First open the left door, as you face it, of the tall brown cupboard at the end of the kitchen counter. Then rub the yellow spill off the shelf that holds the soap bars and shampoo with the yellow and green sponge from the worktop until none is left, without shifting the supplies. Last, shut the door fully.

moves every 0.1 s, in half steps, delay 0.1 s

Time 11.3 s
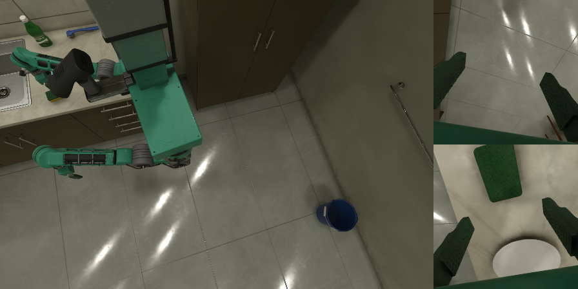C574 R285823428500600500455501589095e378776426 L345807304500600500538500407104e436768311

R463554481
R468562483
R477562488
R487562495
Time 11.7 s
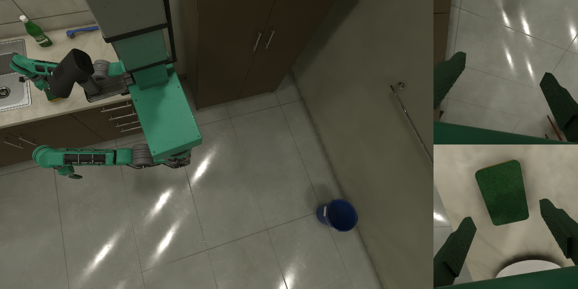C574 R279834424501600500455501589088e373777424 L345807304500600500538500407104e436768311

R494560498
R498552499
R500540500
R500522500
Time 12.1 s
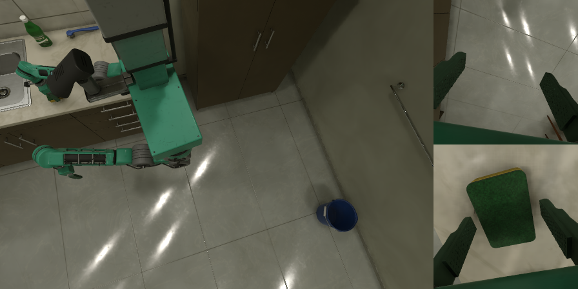C574 R279845424500600499455501589088e373779424 L345807304500600500538500407104e436768311

R500506500500502500500
hold
R500500500500500500460
R500500500500500500460
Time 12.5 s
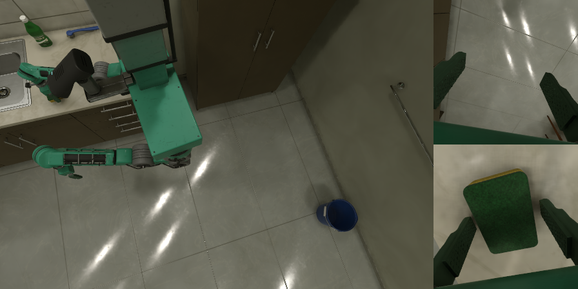C574 R279845424500600499456501590088e373779424 L345807304500600500538500407104e436768311

R500500500500500500460
hold
R500500500500500500460
R500500500500500500465
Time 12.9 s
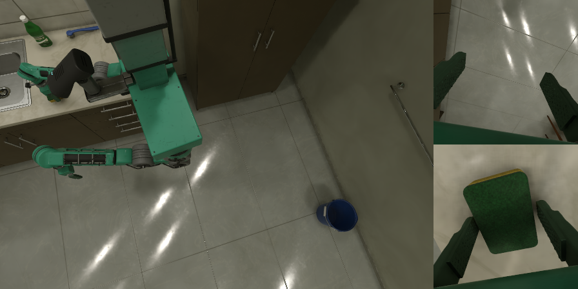C574 R279845424500600499456501590070e373779424 L345807304500600500538500407104e436768311

hold
hold
hold
hold
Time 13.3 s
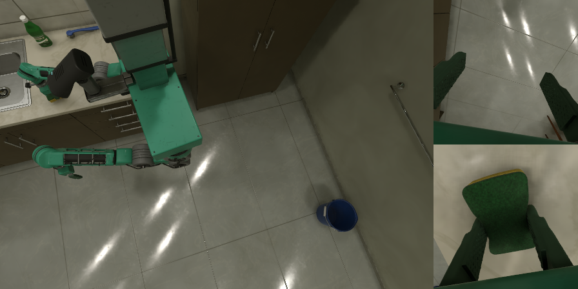C574 R279845424500600499456501590046e373779424 L345807304500600500538500407104e436768311

hold
hold
R500482500
R500460500
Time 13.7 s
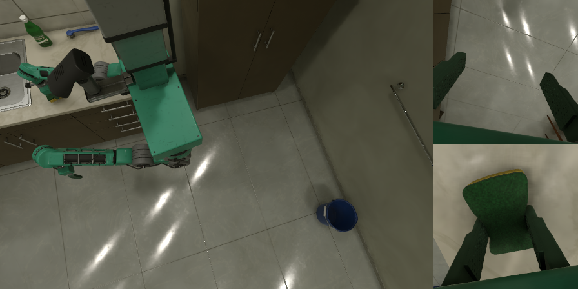C574 R279845424500600499456501590046e373779424 L345807304500600500538500407104e436768311

R499430502
R504416500
R524406499500506500500
R549414496501512498500
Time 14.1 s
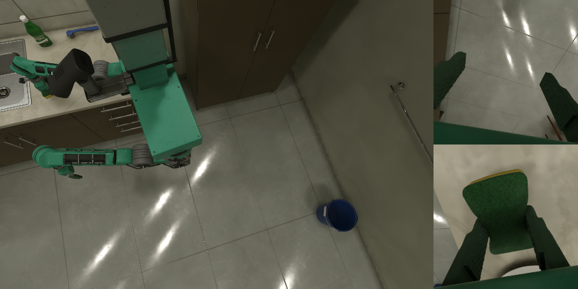C574 R280829424500600500457500590046e374776424 L345807304500600500538500407104e436768311

R581444492501520498500
R603472490501526498500
R617494489499528497500
R619500490499528497500
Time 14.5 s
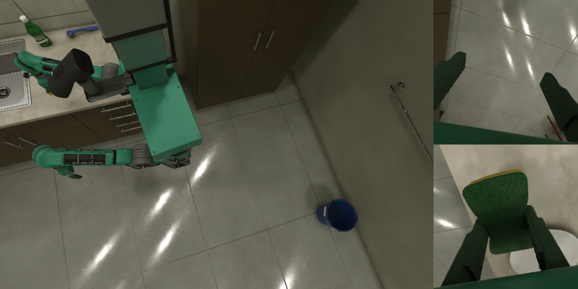C574 R298820422499600500472500596046e390783424 L345807304500600500538500407104e436768311

R617502489499530497500
R614502490501530498500
R605502491501526498500
R592502492500522496500
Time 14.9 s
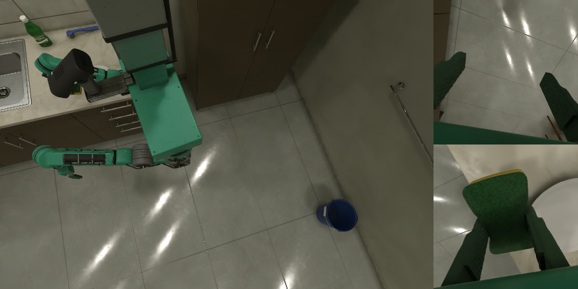C574 R321820420499600500491500600046e410790423 L345807304500600500538500407104e436768311

R569502494500518496500
R549502496499512497500
R527502498501506498500
hold
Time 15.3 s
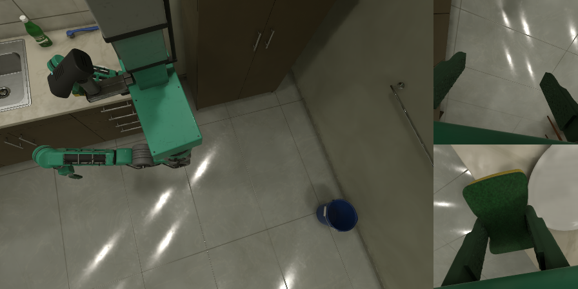C574 R331821419500600500500500600046e420791424 L345807304500600500538500407104e436768311

hold
hold
hold
B498502499
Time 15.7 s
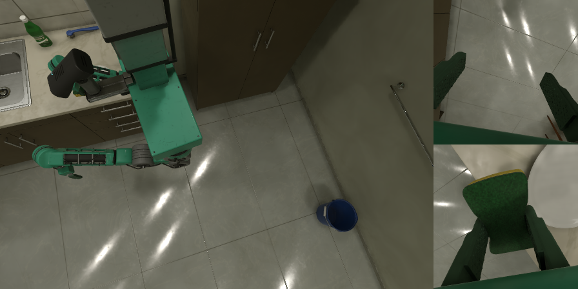C574 R331821419500600500500500600046e420791424 L345807304500600500538500407104e436768311

B492508495
B483516489
B475525484
B468532480
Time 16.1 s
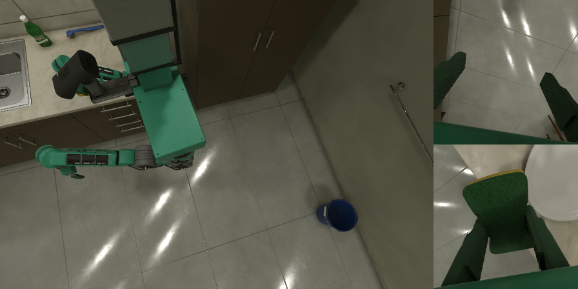C574 R341820420500600500503500600046e430791421 L351807304500600500535500406104e443768309

B462537476
B458542473
B456545471
B455546471
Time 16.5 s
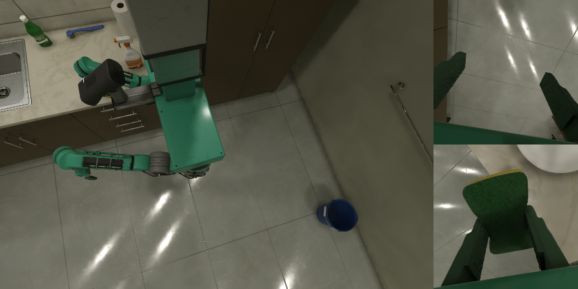C574 R369821418500600500511500599046e457791413 L370807302500600500527500404104e461768300

B455545471
B458542473
B461539474
B467533478
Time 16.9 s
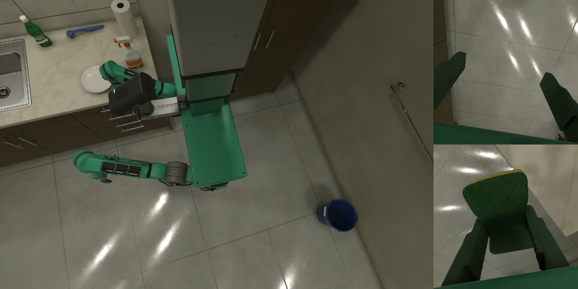C574 R400821414500600500520500598046e484791402 L391807298500600500518500402104e479768289

B473526483
B481518488
B490510493
B495503496
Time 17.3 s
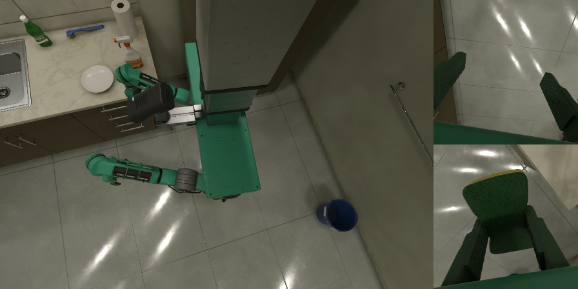C574 R411821412500600500523500597046e497791396 L398807296500600500515500401104e488768283

B490500492
B478500482
B465501472
B454502463
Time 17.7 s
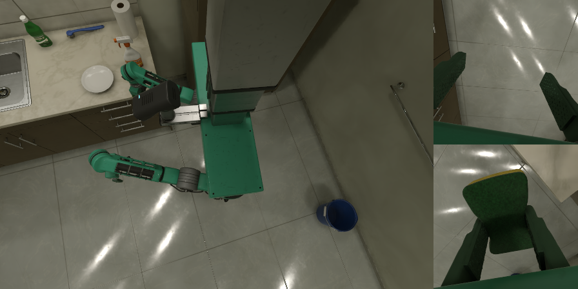C574 R422820418500600500528500596046e509791398 L403807304500600500510500401104e494768286

B445503456
B440504452
B436504449
B436504448
